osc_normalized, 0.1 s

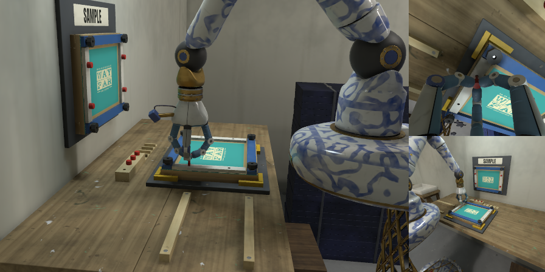R 469 -10 65, 0 -1 -100, 2 -100 1, 9, tips 0 -13 131, 11 6 131, -11 7 132. Base. Camera 327 920 384, 11 -96 -27, -99 -12 3

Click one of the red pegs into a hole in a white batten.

[-0.001, 0.000, -0.020, 0.000, 0.000, 0.000, 1.00, 0.000, 0.000, 0.000, 0.000, 0.000, 0.000, 0.000, 0.000, 0.000, 0.000, 0.000, 0.000]
